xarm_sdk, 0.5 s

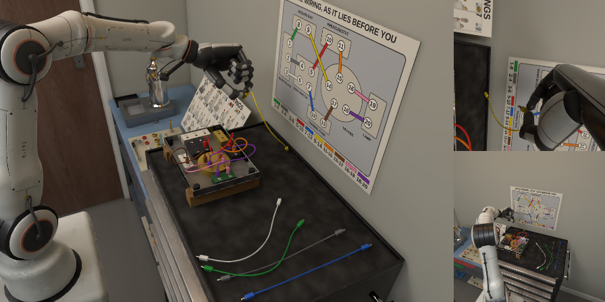R 697 194 223, 41 -70 -58, 87 50 1, 0, tips 24 52 154, 26 78 157, 9 63 93, -14 60 83, -31 58 75. Base. Camera 238 -651 740, 34 72 -60, 91 -42 0
arm.set_servo_cartesian([696.7, 194.2, 223.2, 178.7, 54.7, 118.7])
arm.set_gripper_position(0)
arm.move_thumb(24.2, 52.0, 154.2)
arm.move_index(26.1, 77.7, 157.2)
arm.move_middle(9.3, 62.6, 93.1)
arm.move_ring(-14.0, 59.8, 82.8)
arm.move_little(-30.6, 57.6, 75.2)
base.move(0.0, 0.0, 0.0)

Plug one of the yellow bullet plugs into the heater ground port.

arm.set_servo_cartesian([591.0, 149.5, 207.1, 180.1, 54.8, 94.4])
arm.move_thumb(24.6, 57.0, 152.2)
arm.move_index(26.6, 73.6, 155.2)
arm.move_middle(9.2, 64.4, 88.8)
arm.move_ring(-15.0, 60.8, 79.8)
arm.move_little(-30.9, 59.2, 72.3)
